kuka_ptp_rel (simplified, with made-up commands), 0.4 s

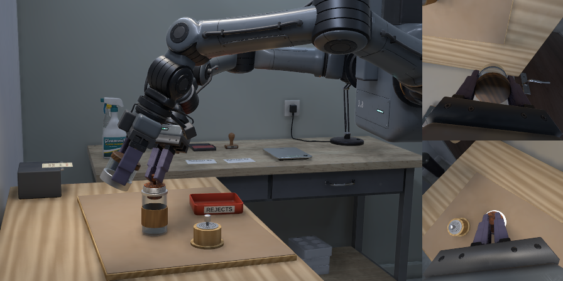R joints 95 14 -97 79 -49 -1 -80, 621 80 1197, 33 49 -81, 83 -56 0, 13. L joints 117 34 -123 78 -58 4 141, 694 285 1255, 47 3 -88, -8 100 -1, 60. Torso joints 587. Base. Camera 660 1487 1544, -12 -98 -19, -99 12 1

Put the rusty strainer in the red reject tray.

R: PTP_REL {A1 1.55, A2 0.06, A3 0.92, A4 0.22, A5 -1.58, A6 0.97, A7 0.74}
R: GRIP(0.0)
L: GRIP(50.4)
